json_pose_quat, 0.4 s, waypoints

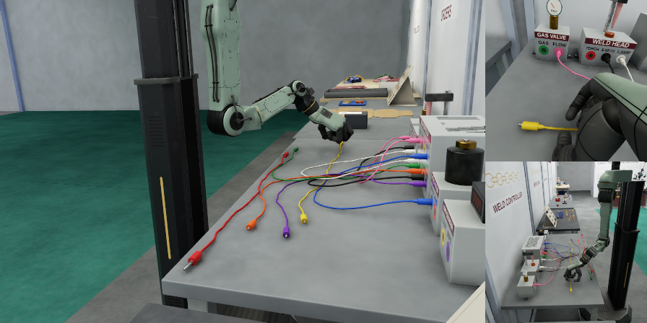R 407 336 30, 14 44 -89, 93 -36 -3, 9, tips 22 36 129, 23 77 131, 8 52 89, -13 48 80. Base. Camera 410 -1217 364, -23 94 -25, 97 23 -5
{"arm": {"position": [0.407, 0.336, 0.030], "rotation": [0.147, -0.803, -0.547, -0.185], "gripper": 0.009, "thumb": [0.022, 0.036, 0.129], "index": [0.023, 0.077, 0.131], "middle": [0.008, 0.052, 0.089], "ring": [-0.013, 0.048, 0.080]}, "base": [0.000, 0.000, 0.000]}

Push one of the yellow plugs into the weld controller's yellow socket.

{"arm": {"position": [0.417, 0.361, 0.025], "rotation": [0.148, -0.801, -0.550, -0.184], "ring": [-0.013, 0.048, 0.079]}}
